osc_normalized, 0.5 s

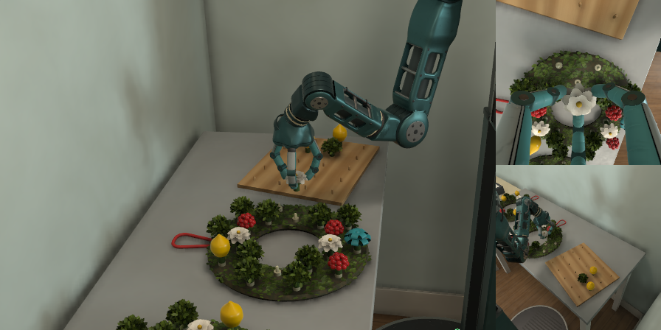R 405 113 979, 0 0 -100, -82 57 0, 44, tips 0 -29 152, 27 16 151, -26 15 151. Base. Camera 331 1445 1695, 12 -88 -45, -99 -10 -7

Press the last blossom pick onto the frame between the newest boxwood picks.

[0.018, 0.070, 0.002, -0.005, -0.009, 0.058, 0.61, 0.000, 0.000, 0.000, 0.000, 0.000, 0.000, 0.000, 0.000, 0.000, 0.000, 0.000, 0.000]
